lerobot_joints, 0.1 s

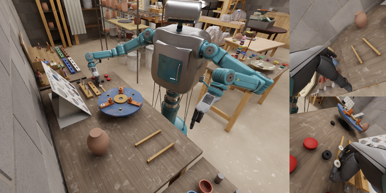R joints 32 52 -4 56 86 -90 -92, 443 -507 7, 0 0 -100, 37 93 0, 21, tips 17 22 107, 17 72 108, 6 44 74. L joints 36 75 -15 120 64 -77 34, 474 388 212, 0 -1 -100, -100 -1 0, 72, tips 15 12 123, 16 -106 124, 6 -44 74. Torso joints 288. Base. Camera 1003 504 706, -61 -51 -61, -66 75 3
{"right_j1.pos": 31.9, "right_j2.pos": 52.3, "right_j3.pos": -4.4, "right_j4.pos": 56.2, "right_j5.pos": 85.6, "right_j6.pos": -89.8, "right_j7.pos": -92.2, "right_grip.pos": 22, "right_thumb_x.pos": 17.1, "right_thumb_y.pos": 21.6, "right_thumb_z.pos": 106.9, "right_index_x.pos": 16.8, "right_index_y.pos": 72.1, "right_index_z.pos": 107.7, "right_middle_x.pos": 6.2, "right_middle_y.pos": 43.7, "right_middle_z.pos": 73.7, "left_j1.pos": 36.0, "left_j2.pos": 75.0, "left_j3.pos": -15.3, "left_j4.pos": 119.9, "left_j5.pos": 64.3, "left_j6.pos": -77.3, "left_j7.pos": 34.3, "left_grip.pos": 75, "left_thumb_x.pos": 15.3, "left_thumb_y.pos": 12.0, "left_thumb_z.pos": 123.0, "left_index_x.pos": 15.8, "left_index_y.pos": -105.8, "left_index_z.pos": 123.7, "left_middle_x.pos": 5.7, "left_middle_y.pos": -43.9, "left_middle_z.pos": 74.0, "t1.pos": 287.7, "forward.pos": 0.0, "left.pos": 0.0, "turn_left.pos": 0.0}

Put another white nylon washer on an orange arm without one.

{"right_j1.pos": 32.0, "right_j2.pos": 52.3, "right_j3.pos": -4.4, "right_j4.pos": 56.2, "right_j5.pos": 85.6, "right_j6.pos": -89.8, "right_j7.pos": -92.2, "right_grip.pos": 15, "right_thumb_x.pos": 17.1, "right_thumb_y.pos": 26.6, "right_thumb_z.pos": 106.9, "right_index_x.pos": 16.8, "right_index_y.pos": 67.1, "right_index_z.pos": 107.7, "right_middle_x.pos": 6.2, "right_middle_y.pos": 43.7, "right_middle_z.pos": 73.8, "left_j1.pos": 36.0, "left_j2.pos": 75.0, "left_j3.pos": -15.3, "left_j4.pos": 119.9, "left_j5.pos": 64.3, "left_j6.pos": -77.4, "left_j7.pos": 34.3, "left_grip.pos": 75, "left_thumb_x.pos": 15.6, "left_thumb_y.pos": 11.5, "left_thumb_z.pos": 123.5, "left_index_x.pos": 15.8, "left_index_y.pos": -105.0, "left_index_z.pos": 124.0, "left_middle_x.pos": 6.0, "left_middle_y.pos": -43.8, "left_middle_z.pos": 74.5, "t1.pos": 287.7, "forward.pos": 0.2, "left.pos": 0.2, "turn_left.pos": 0.0}
